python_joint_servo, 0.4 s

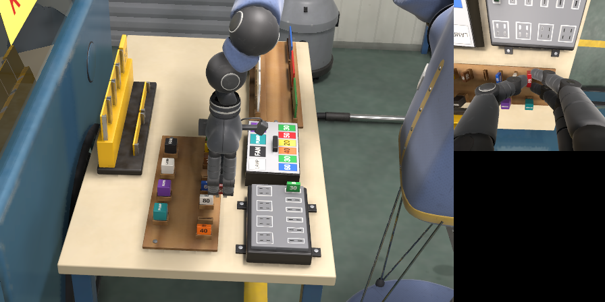R joints 126 -9 -105 99 -63 30 104, 564 310 113, 1 1 -100, -12 99 1, 2, tips 0 -13 175, 15 11 177, -15 11 178. Torso joints 505. Camera 387 1488 1067, 11 -80 -59, -99 -16 3
arm.servo_j([2.192, -0.155, -1.829, 1.728, -1.106, 0.531, 1.811])
arm.gripper.move(0.002)
arm.move_thumb(0.000, -0.013, 0.175)
arm.move_index(0.015, 0.011, 0.177)
arm.move_middle(-0.015, 0.011, 0.178)
torso.move(0.505)

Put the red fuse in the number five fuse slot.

arm.servo_j([2.210, -0.104, -1.727, 1.950, -1.109, 0.492, 1.998])
arm.gripper.move(0.000)
arm.move_thumb(0.000, 0.018, 0.157)
arm.move_index(0.015, -0.013, 0.165)
arm.move_middle(-0.015, -0.014, 0.165)
torso.move(0.504)
